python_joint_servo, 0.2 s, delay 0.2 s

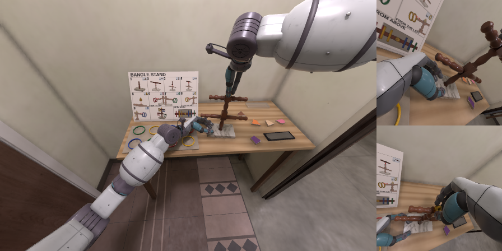R joints 140 42 -104 110 67 -86 95, 762 -147 266, -1 1 -100, 90 -44 -1, 15, tips 21 41 152, 34 77 154, 9 75 153. L joints 51 22 -32 105 49 -42 65, 739 -82 48, 1 -94 -34, -99 -5 12, 30, tips 22 -33 153, 34 -83 155, 9 -84 154. Torso joints 400. Base. Camera 228 6 555, 72 5 -69, 7 -100 0
right.servo_j([2.447, 0.731, -1.823, 1.924, 1.175, -1.502, 1.658])
right.gripper.move(0.015)
right.move_thumb(0.021, 0.041, 0.152)
right.move_index(0.034, 0.077, 0.154)
right.move_middle(0.009, 0.075, 0.153)
left.servo_j([0.895, 0.378, -0.555, 1.832, 0.860, -0.734, 1.141])
left.gripper.move(0.030)
left.move_thumb(0.022, -0.033, 0.153)
left.move_index(0.034, -0.083, 0.155)
left.move_middle(0.009, -0.084, 0.154)
torso.move(0.400)
base.move(0.000, 0.000, 0.000)

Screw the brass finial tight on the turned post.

right.servo_j([2.509, 0.516, -1.942, 1.727, 1.436, -1.820, 2.303])
right.gripper.move(0.001)
right.move_thumb(0.024, 0.049, 0.150)
right.move_index(0.033, 0.071, 0.152)
right.move_middle(0.009, 0.074, 0.152)
left.servo_j([0.896, 0.378, -0.557, 1.827, 0.860, -0.740, 1.142])
left.gripper.move(0.031)
left.move_thumb(0.021, -0.033, 0.154)
left.move_middle(0.008, -0.086, 0.155)
